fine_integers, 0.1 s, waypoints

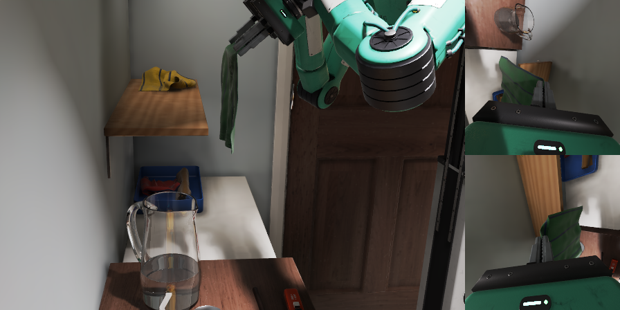R 504 -64 518, 74 0 -67, -67 0 -74, 2. L 514 127 519, 75 0 -67, 67 0 75, 2. Base. Camera 639 1175 618, -10 -95 -30, -99 10 2
50428,-6412,51754,-17293,17258,-7705,233,51351,12718,51946,17201,17211,7659,198,0,0,0

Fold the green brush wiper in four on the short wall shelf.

50438,-6392,51792,-17295,17262,-7717,354,51375,12708,51987,17194,17222,7664,332,56,1,2
